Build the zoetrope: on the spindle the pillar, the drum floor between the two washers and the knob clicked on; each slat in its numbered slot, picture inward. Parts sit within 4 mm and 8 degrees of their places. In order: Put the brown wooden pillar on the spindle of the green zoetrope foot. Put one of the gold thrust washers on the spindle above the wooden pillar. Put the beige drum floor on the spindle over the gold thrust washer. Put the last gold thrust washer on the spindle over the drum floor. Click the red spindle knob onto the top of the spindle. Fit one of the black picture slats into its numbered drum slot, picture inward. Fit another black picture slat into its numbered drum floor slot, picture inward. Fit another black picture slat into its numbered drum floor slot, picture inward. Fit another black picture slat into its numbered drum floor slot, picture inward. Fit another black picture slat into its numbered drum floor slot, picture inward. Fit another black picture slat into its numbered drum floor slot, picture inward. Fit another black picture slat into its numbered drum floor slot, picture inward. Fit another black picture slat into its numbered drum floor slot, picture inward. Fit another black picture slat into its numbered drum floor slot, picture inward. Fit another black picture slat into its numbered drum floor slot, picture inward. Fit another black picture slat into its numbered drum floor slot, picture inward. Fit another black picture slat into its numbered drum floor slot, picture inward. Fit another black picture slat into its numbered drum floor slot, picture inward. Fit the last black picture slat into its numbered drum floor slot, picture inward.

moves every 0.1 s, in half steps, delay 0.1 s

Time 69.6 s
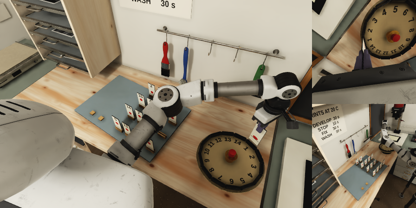C548 R592664356500600500412500452002e504624362

R498510500
R498512500
R500512498
R500512500
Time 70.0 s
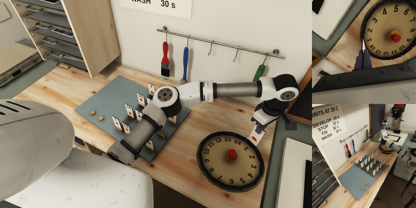C548 R591666356500600500412500452002e503625363

R500512500
R500512500
R500512500
R500512500
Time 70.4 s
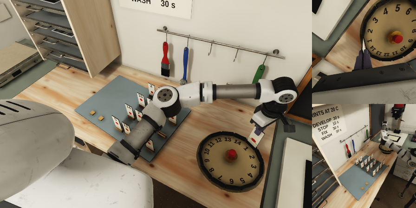C548 R591669356500600500412500452002e503626364

R500510500
R500508500
hold
R500502500500500500524
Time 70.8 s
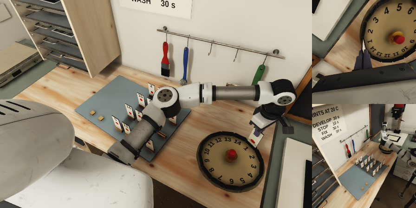C548 R591671356500600500412500452002e503627364

hold
hold
hold
hold
hold
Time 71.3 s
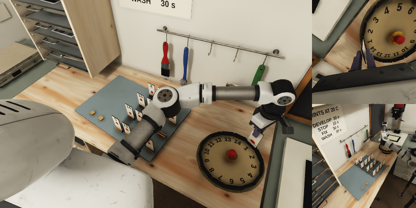C548 R591671356500600500412500452022e503627364

hold
hold
hold
R500484500
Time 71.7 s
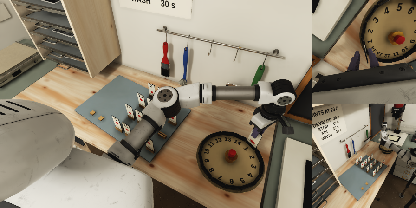C548 R591671356500600500412500452026e503627364

R500466500
R495444503
R486434511
R463442535
